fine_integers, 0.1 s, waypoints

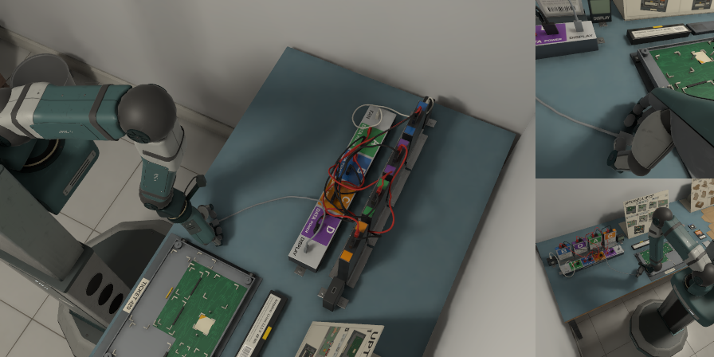R 175 -331 8, 58 -1 -82, -61 -67 -42, 12, tips 17 26 106, 18 64 106, 6 43 71. Base. Camera -239 -811 1431, 36 27 -89, 46 -88 -7
17468,-33073,828,-25433,11371,-8188,1199,1736,2647,10624,1782,6439,10648,645,4253,7082,0,0,0

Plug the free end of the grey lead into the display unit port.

17562,-33067,726,-25350,11354,-8219,1331,1752,2656,10603,1682,6939,10848,645,4367,7402,8,0,-3
